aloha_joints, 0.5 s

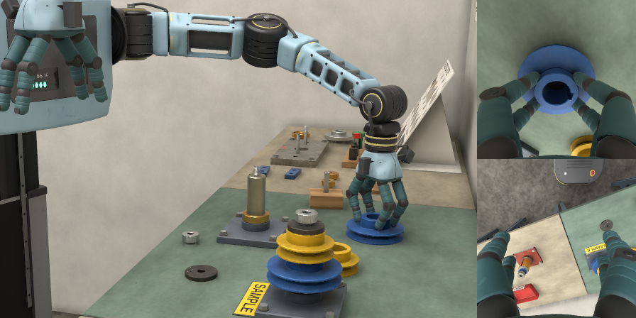R joints -14 132 39 123 -46 82 140, 356 -206 1172, 0 0 -100, 0 100 0, 112, tips 19 -66 131, 19 66 131, -19 66 131, -19 -66 131. L joints 91 44 -115 59 -77 70 -7, 574 373 896, 0 0 -100, 94 -34 0, 38, tips 19 27 130, 19 -27 131, -19 -27 131, -19 26 131. Torso joints 739. Base. Camera 1060 -793 1302, -55 80 -23, 82 57 1
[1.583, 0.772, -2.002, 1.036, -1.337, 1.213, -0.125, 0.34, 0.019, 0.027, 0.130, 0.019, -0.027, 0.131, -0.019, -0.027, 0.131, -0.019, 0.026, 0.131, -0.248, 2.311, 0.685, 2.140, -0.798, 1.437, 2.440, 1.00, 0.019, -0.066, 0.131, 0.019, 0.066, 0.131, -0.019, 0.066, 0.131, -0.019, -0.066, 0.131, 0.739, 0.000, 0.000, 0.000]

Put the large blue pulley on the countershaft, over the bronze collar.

[1.815, 0.926, -2.006, 1.370, -1.376, 1.370, -0.470, 0.20, 0.018, 0.004, 0.122, 0.019, 0.009, 0.115, -0.019, 0.009, 0.115, -0.019, -0.008, 0.115, -0.241, 2.304, 0.683, 2.148, -0.799, 1.438, 2.444, 1.00, 0.019, -0.066, 0.131, 0.019, 0.066, 0.131, -0.019, 0.066, 0.131, -0.019, -0.066, 0.131, 0.740, 0.000, 0.000, 0.000]
